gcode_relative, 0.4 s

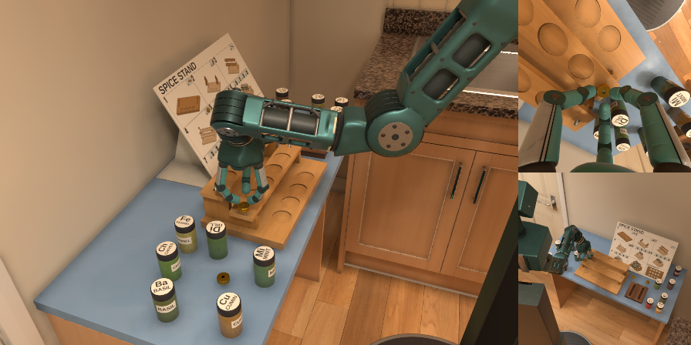R 505 -112 105, 0 0 -100, 9 100 0, 23, tips 0 -24 152, 15 9 151, -16 9 151. Base. Camera 446 626 680, 3 -82 -57, -100 -2 -3

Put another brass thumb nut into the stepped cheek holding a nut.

G91 G1 X0.1 Y0.3 Z3.4 A0.0 B0.0 C0.0 S30.6
M100 (index) 2.6 1.2 0.7
M100 (middle) -2.4 0.7 1.1
